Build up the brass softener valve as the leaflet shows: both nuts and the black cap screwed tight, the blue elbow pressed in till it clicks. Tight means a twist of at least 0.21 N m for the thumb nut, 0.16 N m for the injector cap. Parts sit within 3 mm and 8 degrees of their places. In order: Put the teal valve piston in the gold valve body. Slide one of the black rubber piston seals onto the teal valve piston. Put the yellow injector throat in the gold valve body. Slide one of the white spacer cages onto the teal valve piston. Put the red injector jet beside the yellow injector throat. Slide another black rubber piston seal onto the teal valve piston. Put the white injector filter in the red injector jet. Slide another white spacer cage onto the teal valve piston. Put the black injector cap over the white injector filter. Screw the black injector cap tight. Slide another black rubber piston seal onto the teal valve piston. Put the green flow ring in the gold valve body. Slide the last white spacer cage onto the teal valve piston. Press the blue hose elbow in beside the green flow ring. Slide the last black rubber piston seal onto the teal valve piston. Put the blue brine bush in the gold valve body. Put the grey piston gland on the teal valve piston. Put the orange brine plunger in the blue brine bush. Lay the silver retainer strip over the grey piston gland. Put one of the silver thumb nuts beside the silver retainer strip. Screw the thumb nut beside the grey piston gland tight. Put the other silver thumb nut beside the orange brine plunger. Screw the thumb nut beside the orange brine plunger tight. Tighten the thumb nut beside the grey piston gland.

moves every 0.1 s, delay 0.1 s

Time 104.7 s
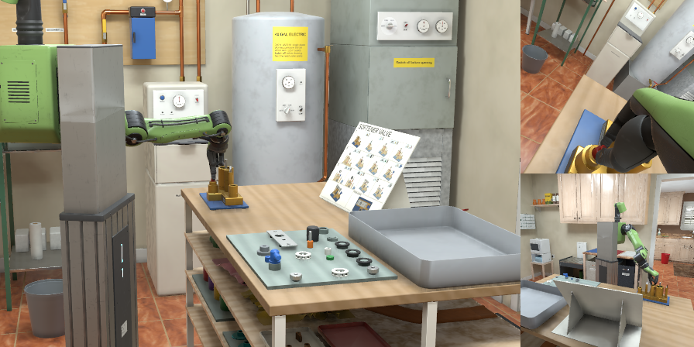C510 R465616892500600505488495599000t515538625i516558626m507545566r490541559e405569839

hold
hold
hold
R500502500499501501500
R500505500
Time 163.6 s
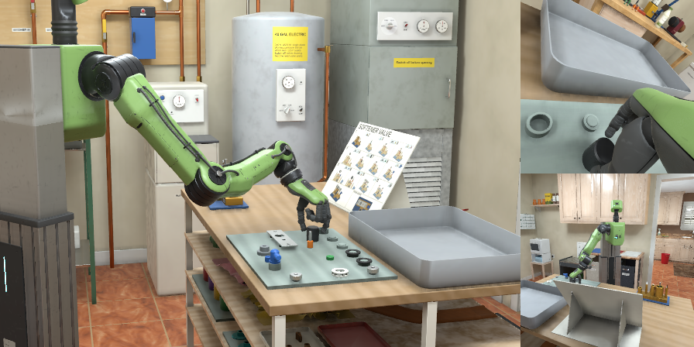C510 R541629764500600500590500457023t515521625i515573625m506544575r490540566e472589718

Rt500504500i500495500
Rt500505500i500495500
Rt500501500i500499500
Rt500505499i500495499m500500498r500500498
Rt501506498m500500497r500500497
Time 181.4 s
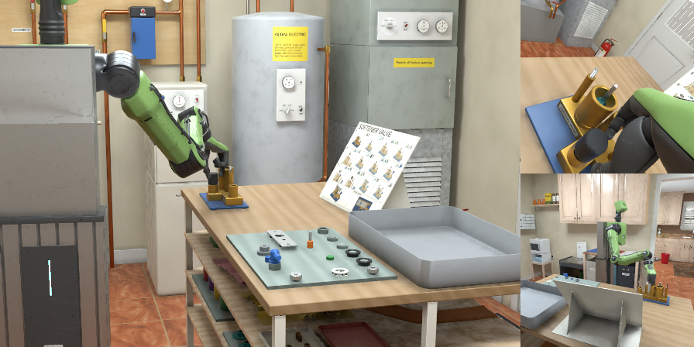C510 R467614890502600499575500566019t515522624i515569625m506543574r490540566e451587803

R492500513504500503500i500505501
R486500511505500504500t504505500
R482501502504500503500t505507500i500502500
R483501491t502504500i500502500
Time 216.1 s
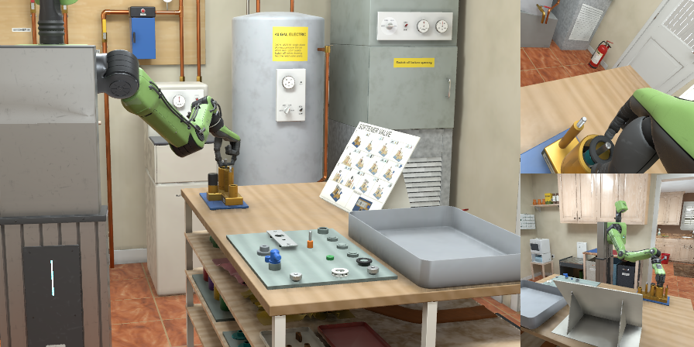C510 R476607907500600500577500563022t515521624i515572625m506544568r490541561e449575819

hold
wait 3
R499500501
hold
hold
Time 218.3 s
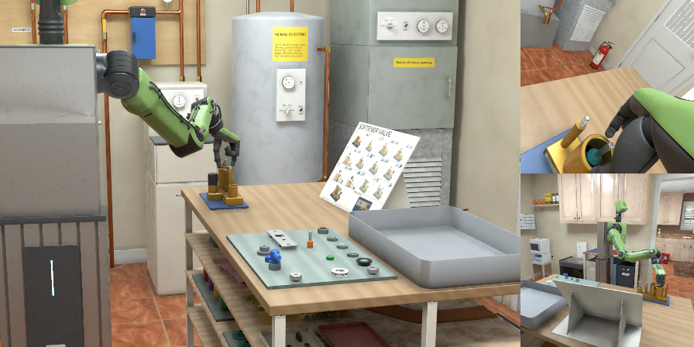C510 R476608907500600500577500564027t515518625i515575625m506544569r490541562e449575819

Rm500500503r500500502
hold
Rr500500501
hold
Rt500499500i500501500
Rt500493501i500509501
Rt500483501i500519501
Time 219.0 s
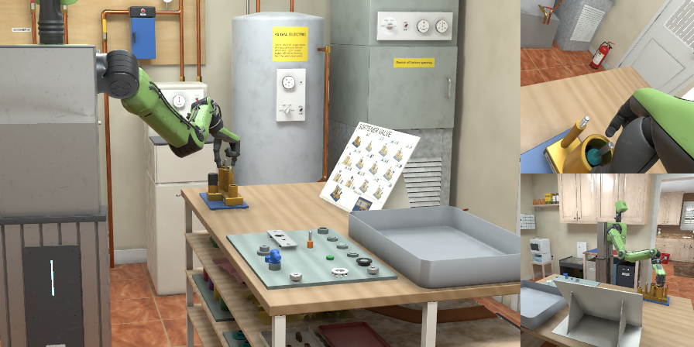C510 R476608907500600500577500564030t515516625i515579626m506544574r490540566e449575819

Rt500475499i500524499
Rt500478497i500520497
hold
hold
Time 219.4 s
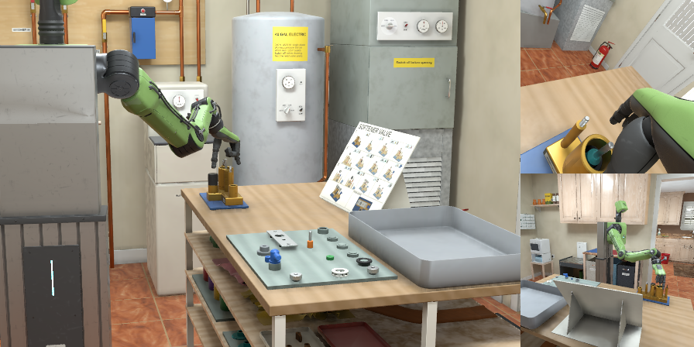C510 R476608907500600500577500564069t515490623i515605624m506544574r490540566e449575819

hold
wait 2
Ri501500500
hold
hold
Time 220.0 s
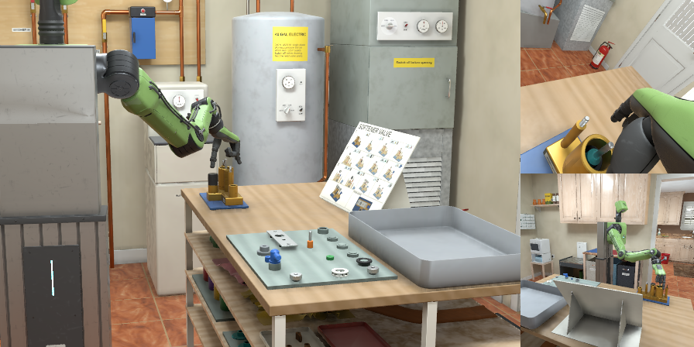C510 R476608907500600500577500564071t515488623i515604624m506544574r490540566e449575819

hold
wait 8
R502499493500503500500t500508502i499497501
R504499486500507500500t500515501i499488501
R507501479500510501500t500517497
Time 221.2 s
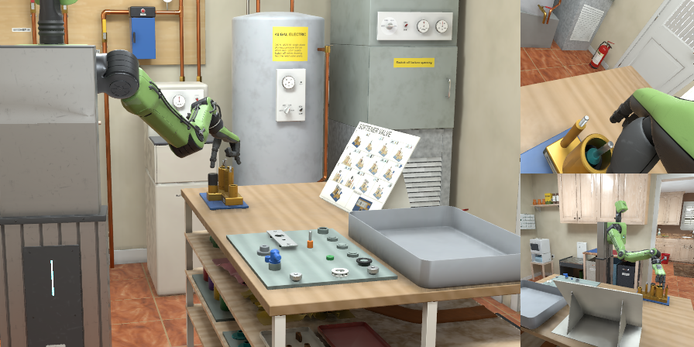C510 R476608906500600500579500562065t515492624i515601625m506544574r490540566e450576817

R508503475500513501500t500513493i500490497
R507504473500514501500t501512486i501491489
R506503475499513500500t501509486i501488482
R505502479499510500500t501511490i501490486
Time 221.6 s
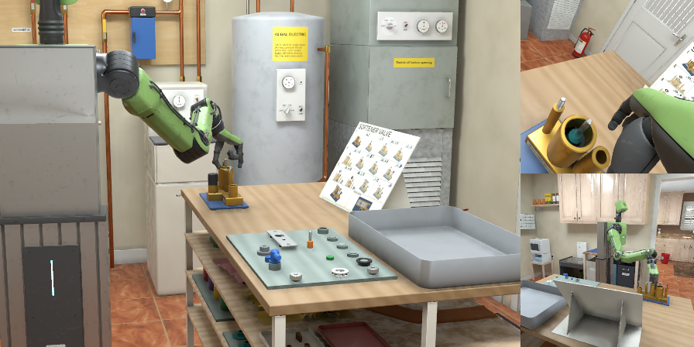C510 R479609895499600501589500546036t516512614i515584619m506544574r490540566e455579810

R503502484499508500500t501511495i501490493
R502501491t500502500i500501501
Rt500501499i500497499m500500498r500500498
R500500500t500501499i501495499m500500501r499500500
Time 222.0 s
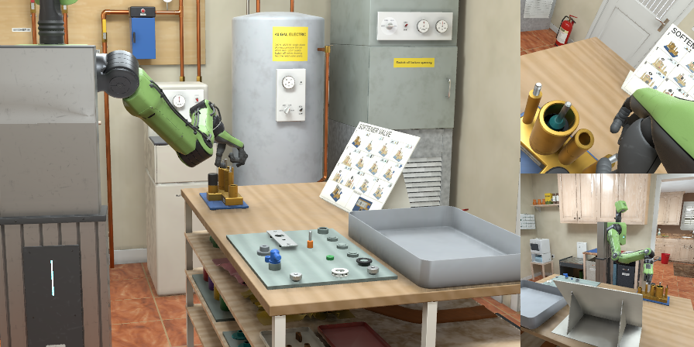C510 R480610890499600500593501538024t516521607i516576609m506544574r490540566e456580808

Rm500500501r500500501
Rt500502500r500500501
Rt500499500
Rt500501500i500498499m500500498r500500498 B500500495
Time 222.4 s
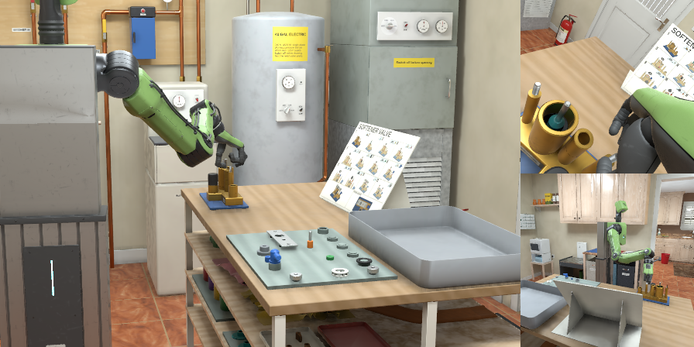C510 R480610890499600500593501538019t516523606i517570608m506544575r490540566e456580808

Rt500499500i500499500m500500499r501500500 B500500487
Rt500502500i500498500m500500498r500500499 B500500475
R501500499i500501500m500500501r500500501 B500500465
Rt500503500i500501500 B500500456
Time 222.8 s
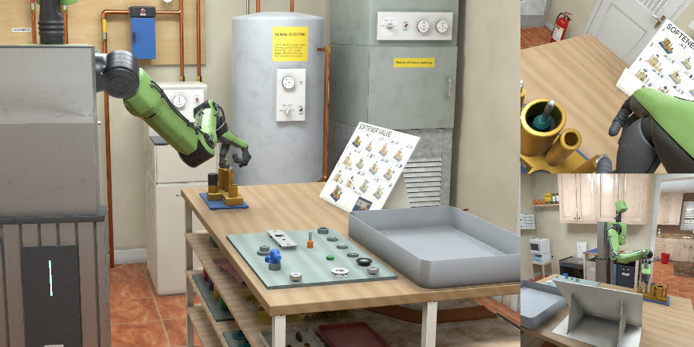C510 R487610884499600500594501533019t517522607i517568607m506544573r490540565e461580802

R503501500500501500500t500502500 B500500448
Rt500501500 B500500440
B500500433
R499499499 B500500428
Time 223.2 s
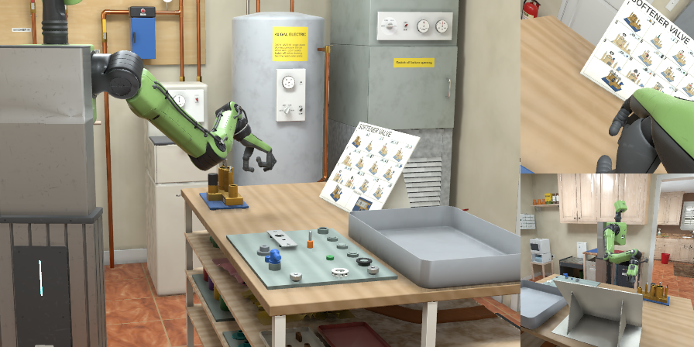C510 R510610863499600500599501517017t517525607i517569607m506544574r490540566e471580786

B500500424
B500500421
B500500419
B500500418
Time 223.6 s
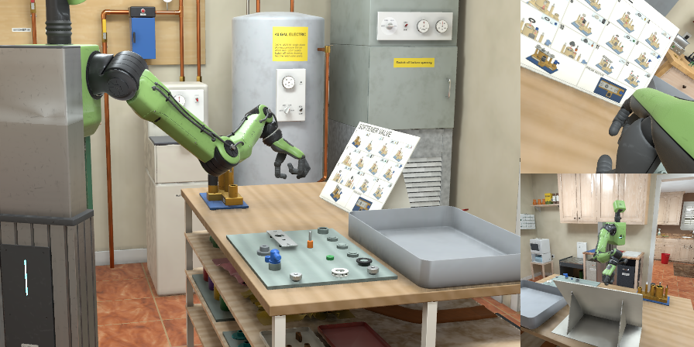C510 R532610834499600500600501497017t517525607i517569607m506544574r490540566e477580768

B500500419
B500500421
B500500424
B500500428
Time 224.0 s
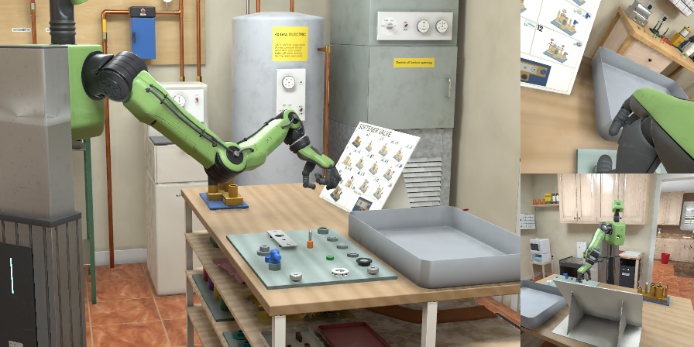C510 R552610788499600500596501471017t517525607i517569607m506544574r490540566e482580736

B500500435
B500500442
B500500449
B500500458
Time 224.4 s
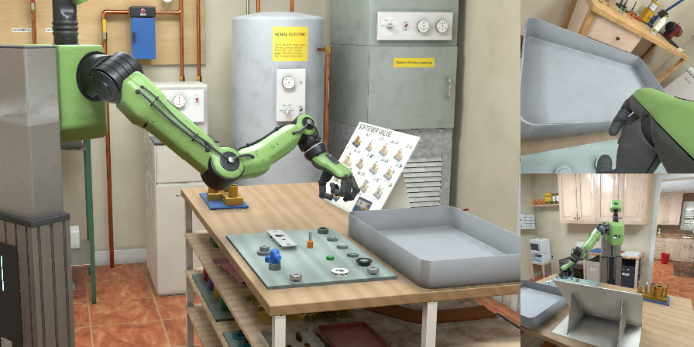C510 R558610757499600500589501455017t517525607i517569607m506544574r490540566e480580721

B500500468
R500500501 B500500477
B500500487
R499500502500499500500
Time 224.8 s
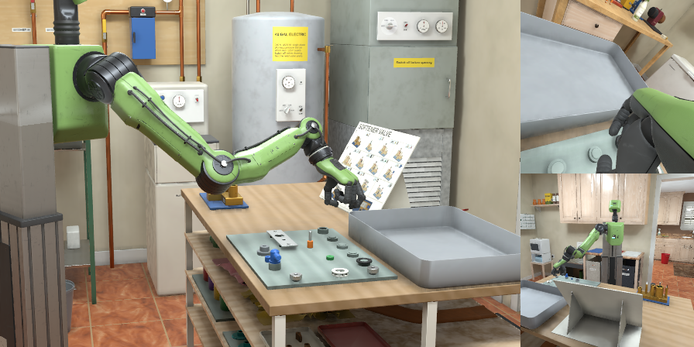C510 R559610737499600501584501445017t517525607i517569607m506544574r490540566e478580709

hold
R500500500500500500500
R500499499
hold
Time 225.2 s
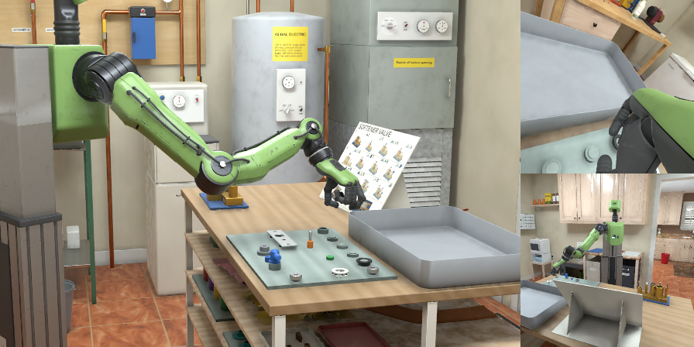C510 R559610736499600501584501446017t517525607i517569607m506544574r490540566e478580709

hold
hold
R497506494500503500500
R493513487500507500500
